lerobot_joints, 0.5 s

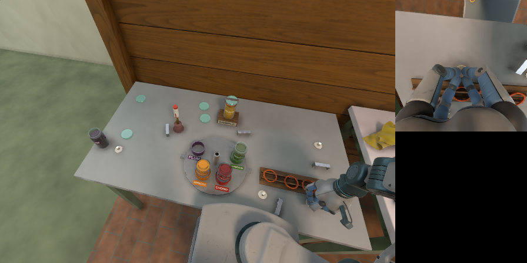R joints 107 -93 21 135 0 24 -64, 282 -225 31, 0 0 -100, 64 77 0, 9, tips 0 -13 158, 14 0 159, 0 15 158, -13 0 159. Torso joints 596. Base. Camera 10 180 757, 56 13 -82, 23 -97 0
{"j1.pos": 107.0, "j2.pos": -93.0, "j3.pos": 21.2, "j4.pos": 134.7, "j5.pos": -0.1, "j6.pos": 24.1, "j7.pos": -63.9, "grip.pos": 6, "thumb_x.pos": 0.0, "thumb_y.pos": -13.1, "thumb_z.pos": 157.5, "index_x.pos": 13.8, "index_y.pos": 0.0, "index_z.pos": 158.9, "middle_x.pos": 0.0, "middle_y.pos": 15.0, "middle_z.pos": 158.0, "ring_x.pos": -13.1, "ring_y.pos": 0.0, "ring_z.pos": 158.6, "t1.pos": 595.6, "forward.pos": 0.0, "left.pos": 0.0, "turn_left.pos": 0.0}

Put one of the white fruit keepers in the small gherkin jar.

{"j1.pos": 103.8, "j2.pos": -96.2, "j3.pos": 13.6, "j4.pos": 135.3, "j5.pos": -0.1, "j6.pos": 31.1, "j7.pos": -57.2, "grip.pos": 0, "thumb_x.pos": 0.0, "thumb_y.pos": -5.2, "thumb_z.pos": 155.1, "index_x.pos": 5.1, "index_y.pos": 0.0, "index_z.pos": 153.4, "middle_x.pos": 0.0, "middle_y.pos": 5.6, "middle_z.pos": 153.1, "ring_x.pos": -5.4, "ring_y.pos": 0.0, "ring_z.pos": 153.6, "t1.pos": 595.6, "forward.pos": 0.0, "left.pos": 0.0, "turn_left.pos": 0.0}
